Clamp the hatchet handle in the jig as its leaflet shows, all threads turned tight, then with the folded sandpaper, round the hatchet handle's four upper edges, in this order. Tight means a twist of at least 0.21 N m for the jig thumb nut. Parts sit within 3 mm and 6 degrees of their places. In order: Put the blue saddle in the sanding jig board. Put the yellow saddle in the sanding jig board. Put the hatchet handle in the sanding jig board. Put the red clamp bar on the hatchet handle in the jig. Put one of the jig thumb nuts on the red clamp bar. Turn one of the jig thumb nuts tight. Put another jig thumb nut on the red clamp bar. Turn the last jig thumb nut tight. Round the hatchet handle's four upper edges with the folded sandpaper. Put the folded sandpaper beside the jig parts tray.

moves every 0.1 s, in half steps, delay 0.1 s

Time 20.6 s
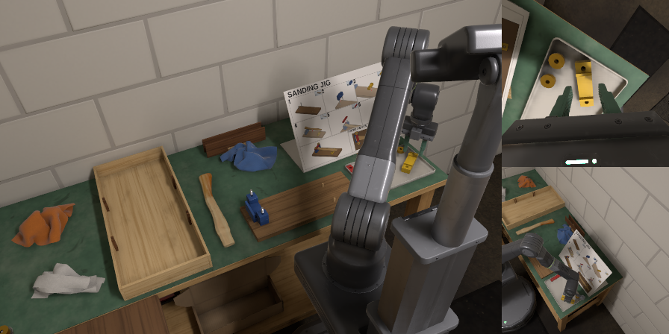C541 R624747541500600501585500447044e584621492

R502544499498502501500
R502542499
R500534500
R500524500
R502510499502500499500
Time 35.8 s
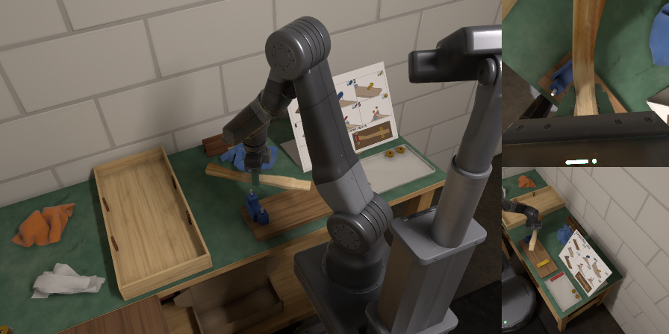C541 R494727495499600500506500600031e519593448

R628510499501432497500
R615518499500442500500
R595524499500454500500
R566528500501474497500
R540528501
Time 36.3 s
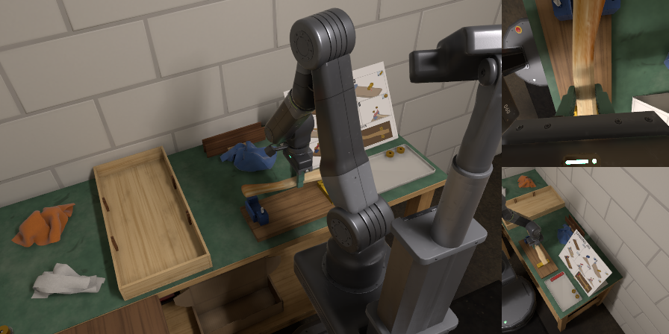C541 R521733495499600500460499592031e528592453

R518518500
R507506501
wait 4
R502500499
hold
hold
hold
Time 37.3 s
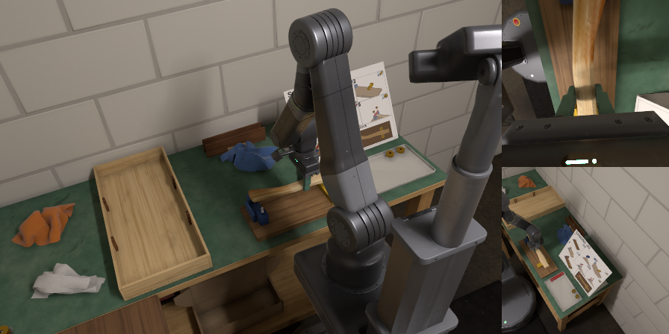C541 R523735495500600501460500592031e528593456

R503520501
R503540501
R503540501
R502528499501500502500
R502522499
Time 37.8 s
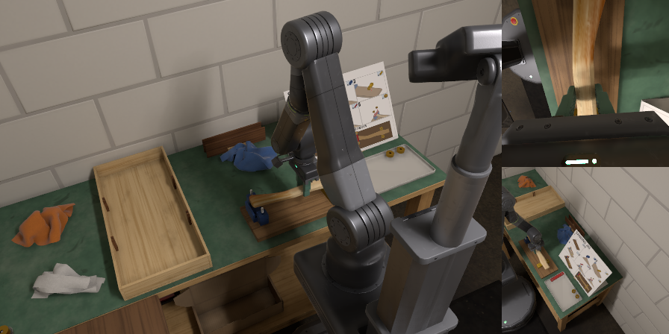C541 R523743495500600501460499592031e523597463

R504520498
R502522499
R502522499
R502514499
hold
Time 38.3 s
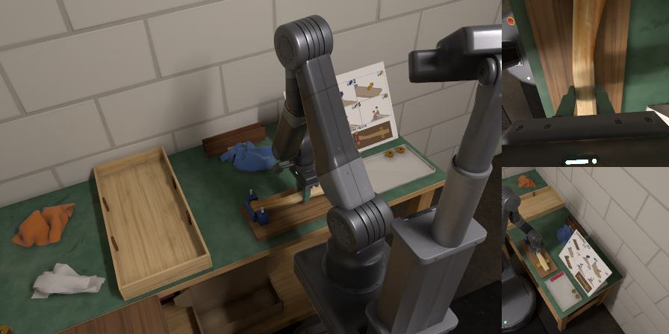C541 R523749495500600501460499592031e520601469

hold
R502500499500500500515
hold
hold
hold
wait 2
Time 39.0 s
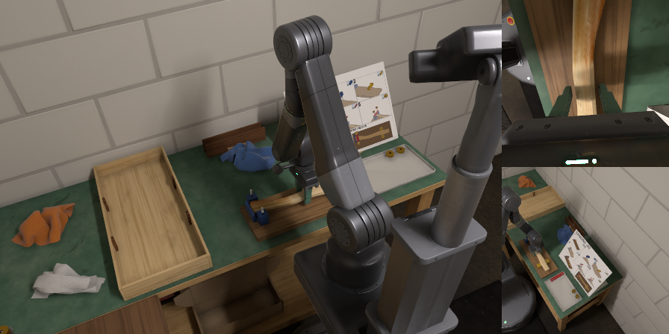C541 R523749495500600501460499592046e520601469

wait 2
R502476499500500500489
R504448500500506500500
R517426508500532500500
R536424520500558500500
R572450544498572501500
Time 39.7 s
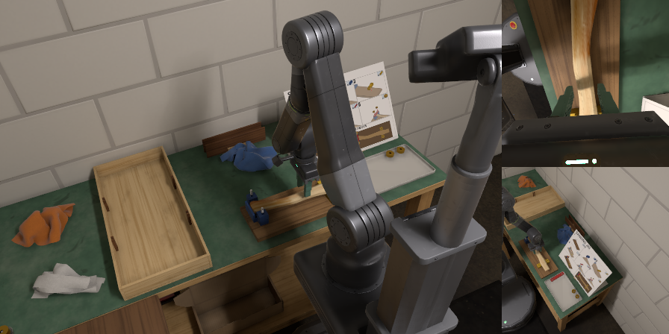C541 R525737496500600501475499597035e530593457

R601482565498576501500
R617500575500578500500
R618508577499578498500
R616522573499580498500
R613540570499582498500
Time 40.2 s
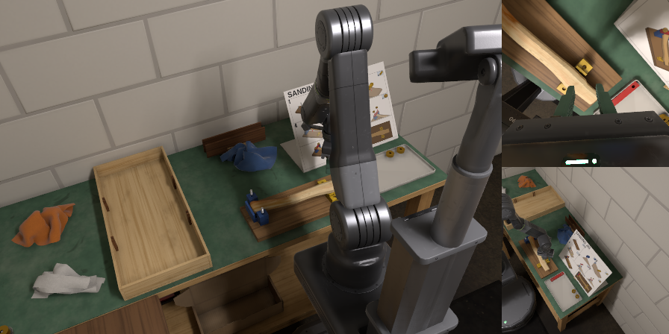C541 R553733514499600500546500589035e545597469

R598556562499578498500
R579564549502568499500
R556558533502550499500
R535542519500532500500
R518522509502516499500
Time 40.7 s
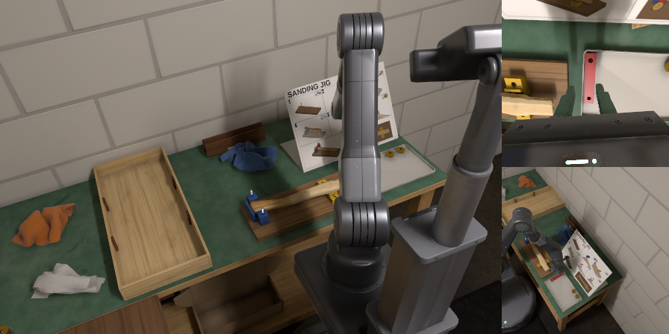C541 R574747528499600500589501546035e556609487

hold
hold
hold
R499518494499500498465
R498536487
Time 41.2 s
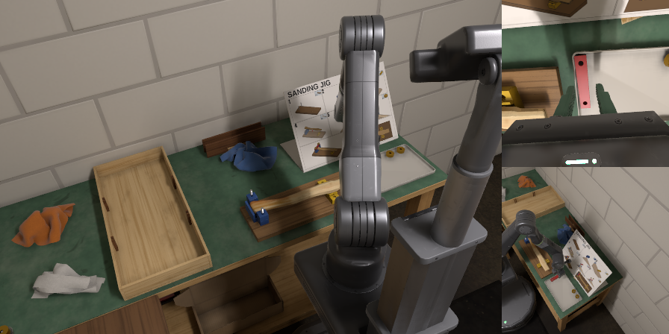C541 R575749528500600501591500542035e555610489

R499536489
R501526497
R502514499
hold
hold
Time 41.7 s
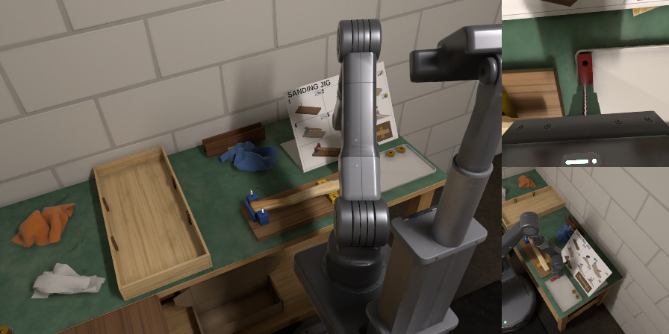C541 R574756527500600500591500542000e555613492

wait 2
R504506500
R507508501
R512508503
R515508504500500500500
R515508504
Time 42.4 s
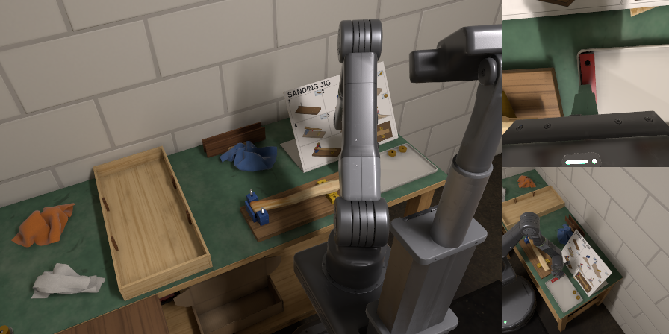C541 R575756527500600500591500542000e557614493

R515508504
R518508505
R517508503
R512504503
R507500501
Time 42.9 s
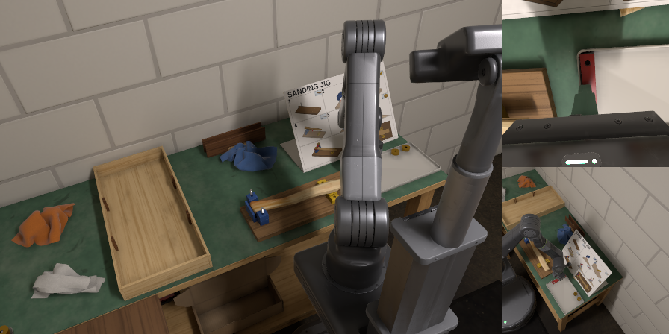C541 R578756528500600500591500542000e559614493

R504492500
R504482500
R504470498
R502464499
R502468499
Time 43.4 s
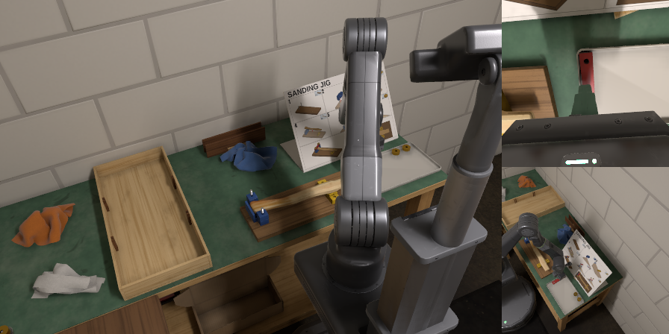C541 R579750528500600500591500542000e558611489

R503474501
R504486498
hold
hold
hold
R500516509500494500535
